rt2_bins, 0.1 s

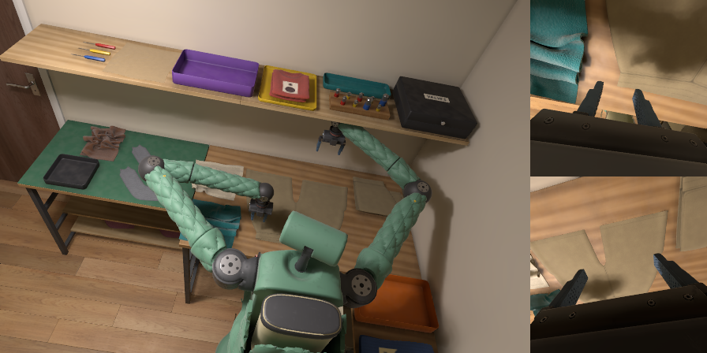R 871 -170 315, 0 0 -100, 0 -100 0, 110. L 490 149 124, 0 0 -100, -1 -100 0, 50. Base. Camera -547 230 1547, 68 -5 -73, 9 -99 15

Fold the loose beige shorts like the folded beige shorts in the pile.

0 128 128 128 128 128 128 0 124 125 124 128 128 128 140 128 128 128
